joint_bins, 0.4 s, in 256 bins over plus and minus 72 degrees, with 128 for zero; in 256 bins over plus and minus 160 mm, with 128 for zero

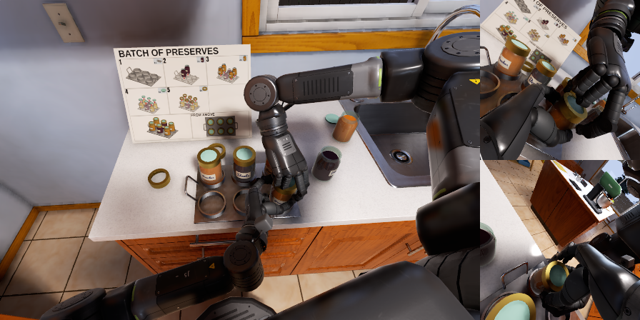R joints 99 46 -112 105 119 -100 -134, 323 -244 110, 0 0 -100, -98 -17 0, 75, tips 15 2 125, 23 92 126, 7 92 126, -10 41 66, -22 39 60. L joints 32 4 -89 103 -37 -59 153, 322 -239 69, 23 -93 -27, -97 -24 0, 59, tips 15 -10 124, 24 -84 126, 6 -84 126, -10 -43 56, -22 -42 51. Torso joints 388. Base. Head -20 50. Camera 64 -29 566, 61 -22 -76, -34 -94 0

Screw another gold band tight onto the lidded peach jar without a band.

132 119 124 145 102 118 87 200 128 128 128 128 128 128 128 128 128 128 128 128 128 128 128 128 128 128 128 128 128 128 117 128 128 128 128 128 128 128 128 128 128 128 128 128 128 128 128 128 128 128 128 128
